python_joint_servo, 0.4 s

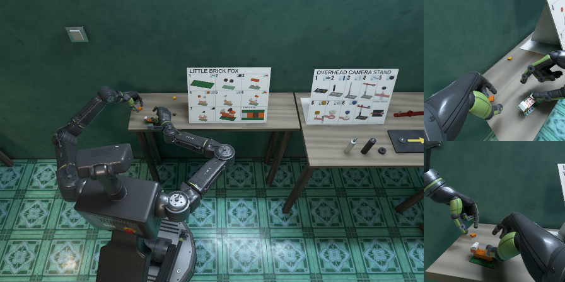R joints 82 29 -94 105 4 -42 123, 567 64 835, 34 69 -64, 89 0 47, 16, tips 15 25 124, 15 69 125, 6 44 74, -10 40 66, -22 39 60. L joints 71 39 -52 87 69 -73 34, 596 154 839, -6 -31 -95, -98 21 -1, 15, tips 15 -25 125, 15 -68 126, 7 -44 74, -10 -40 66, -22 -39 60. Torso joints 221. Base. Camera -354 -431 2108, 54 10 -84, 19 -98 0
right.servo_j([1.431, 0.515, -1.646, 1.829, 0.076, -0.731, 2.145])
right.gripper.move(0.016)
right.move_thumb(0.015, 0.025, 0.124)
right.move_index(0.015, 0.069, 0.125)
right.move_middle(0.006, 0.044, 0.074)
right.move_ring(-0.010, 0.040, 0.066)
right.move_little(-0.022, 0.039, 0.060)
left.servo_j([1.235, 0.682, -0.912, 1.524, 1.202, -1.266, 0.585])
left.gripper.move(0.015)
left.move_thumb(0.015, -0.025, 0.125)
left.move_index(0.015, -0.068, 0.126)
left.move_middle(0.007, -0.044, 0.074)
left.move_ring(-0.010, -0.040, 0.066)
left.move_little(-0.022, -0.039, 0.060)
torso.move(0.221)
base.move(0.000, 0.000, 0.000)

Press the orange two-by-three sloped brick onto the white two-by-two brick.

right.servo_j([1.427, 0.513, -1.648, 1.828, 0.071, -0.731, 2.144])
right.gripper.move(0.020)
right.move_thumb(0.012, 0.020, 0.124)
right.move_index(0.015, 0.068, 0.126)
right.move_ring(-0.010, 0.041, 0.065)
right.move_little(-0.021, 0.039, 0.059)
left.servo_j([1.270, 0.576, -0.852, 1.062, 1.475, -1.290, -0.007])
left.gripper.move(0.016)
left.move_index(0.015, -0.068, 0.125)
left.move_middle(0.006, -0.044, 0.074)
left.move_ring(-0.010, -0.040, 0.065)
